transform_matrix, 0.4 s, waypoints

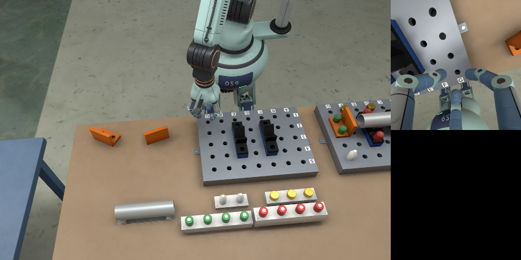R 319 -157 131, 1 3 -100, -79 -62 -2, 35, tips 0 -25 146, 22 13 147, -22 13 146. Base. Camera 989 -241 961, -59 4 -81, 11 99 -3
matrix: 0.618 -0.786 0.007 0.319 -0.786 -0.617 0.029 -0.157 -0.019 -0.023 -1.000 0.131; gripper: 0.035; thumb: 0.000 -0.025 0.146; index: 0.022 0.013 0.147; middle: -0.022 0.013 0.146
base: 0.000 0.000 0.000

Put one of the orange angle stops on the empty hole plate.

matrix: 0.371 -0.929 0.004 0.320 -0.929 -0.371 -0.006 -0.301 0.007 -0.002 -1.000 0.106; thumb: 0.000 -0.026 0.147; index: 0.023 0.013 0.147; middle: -0.023 0.013 0.147
